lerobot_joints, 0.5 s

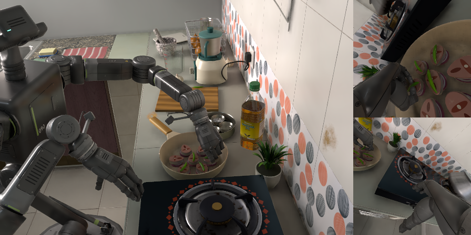R joints 70 59 -40 131 -117 101 -124, 434 -245 984, 0 0 -100, 100 0 0, 96, tips 15 -12 123, 21 106 124, 4 106 125, -13 107 122, -28 104 102. L joints 85 30 -85 73 83 -47 -29, 641 96 826, 25 12 -96, -41 91 0, 3, tips 17 -32 106, 19 -57 108, 6 -44 70, -10 -40 63, -21 -40 57. Torso joints 224. Base. Camera 763 -859 1631, -21 81 -54, 98 20 -7
{"right_j1.pos": 69.6, "right_j2.pos": 58.6, "right_j3.pos": -40.1, "right_j4.pos": 130.6, "right_j5.pos": -117.4, "right_j6.pos": 100.8, "right_j7.pos": -124.4, "right_grip.pos": 100, "right_thumb_x.pos": 14.9, "right_thumb_y.pos": -12.0, "right_thumb_z.pos": 123.1, "right_index_x.pos": 21.1, "right_index_y.pos": 105.6, "right_index_z.pos": 124.2, "right_middle_x.pos": 3.9, "right_middle_y.pos": 106.3, "right_middle_z.pos": 125.3, "right_ring_x.pos": -12.6, "right_ring_y.pos": 106.7, "right_ring_z.pos": 121.6, "right_little_x.pos": -28.2, "right_little_y.pos": 104.3, "right_little_z.pos": 102.2, "left_j1.pos": 84.7, "left_j2.pos": 29.9, "left_j3.pos": -85.4, "left_j4.pos": 73.5, "left_j5.pos": 83.0, "left_j6.pos": -46.5, "left_j7.pos": -28.9, "left_grip.pos": 3, "left_thumb_x.pos": 17.3, "left_thumb_y.pos": -32.1, "left_thumb_z.pos": 106.1, "left_index_x.pos": 18.6, "left_index_y.pos": -57.2, "left_index_z.pos": 108.5, "left_middle_x.pos": 6.2, "left_middle_y.pos": -43.6, "left_middle_z.pos": 70.3, "left_ring_x.pos": -10.0, "left_ring_y.pos": -40.5, "left_ring_z.pos": 62.8, "left_little_x.pos": -21.4, "left_little_y.pos": -40.0, "left_little_z.pos": 56.7, "t1.pos": 224.3, "forward.pos": 0.0, "left.pos": 0.0, "turn_left.pos": 0.0}

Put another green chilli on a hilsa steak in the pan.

{"right_j1.pos": 69.6, "right_j2.pos": 58.6, "right_j3.pos": -40.1, "right_j4.pos": 130.6, "right_j5.pos": -117.4, "right_j6.pos": 100.8, "right_j7.pos": -124.4, "right_grip.pos": 100, "right_thumb_x.pos": 14.9, "right_thumb_y.pos": -12.0, "right_thumb_z.pos": 123.1, "right_index_x.pos": 21.1, "right_index_y.pos": 105.6, "right_index_z.pos": 124.3, "right_middle_x.pos": 3.9, "right_middle_y.pos": 106.3, "right_middle_z.pos": 125.3, "right_ring_x.pos": -12.6, "right_ring_y.pos": 106.7, "right_ring_z.pos": 121.6, "right_little_x.pos": -28.2, "right_little_y.pos": 104.3, "right_little_z.pos": 102.2, "left_j1.pos": 87.2, "left_j2.pos": 40.4, "left_j3.pos": -84.1, "left_j4.pos": 85.7, "left_j5.pos": 78.7, "left_j6.pos": -49.1, "left_j7.pos": -18.1, "left_grip.pos": 10, "left_thumb_x.pos": 17.3, "left_thumb_y.pos": -29.2, "left_thumb_z.pos": 106.0, "left_index_x.pos": 17.7, "left_index_y.pos": -64.6, "left_index_z.pos": 107.4, "left_middle_x.pos": 6.2, "left_middle_y.pos": -43.5, "left_middle_z.pos": 73.3, "left_ring_x.pos": -10.0, "left_ring_y.pos": -40.4, "left_ring_z.pos": 65.7, "left_little_x.pos": -21.4, "left_little_y.pos": -40.0, "left_little_z.pos": 58.2, "t1.pos": 224.3, "forward.pos": 0.0, "left.pos": 0.1, "turn_left.pos": 0.0}
